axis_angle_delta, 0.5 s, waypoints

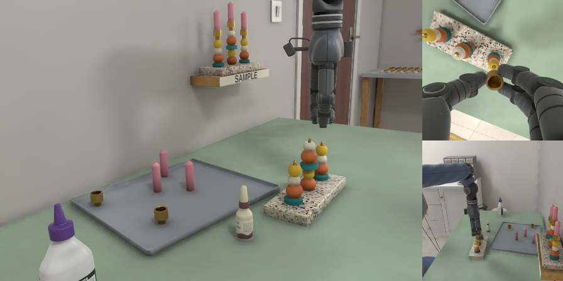R 565 -418 170, 0 0 -100, 18 -98 0, 14, tips 0 -19 176, 15 17 178, -15 18 178. Base. Camera 461 391 343, 40 -87 -27, -91 -41 -4

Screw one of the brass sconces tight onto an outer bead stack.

position: 0.1 0.0 -1.8; rotation: -0.07 0.96 -0.26 0.3; gripper: 0.0; thumb: 0.0 1.0 -0.4; index: 0.0 -1.0 -0.4; middle: 0.0 -0.7 -0.2
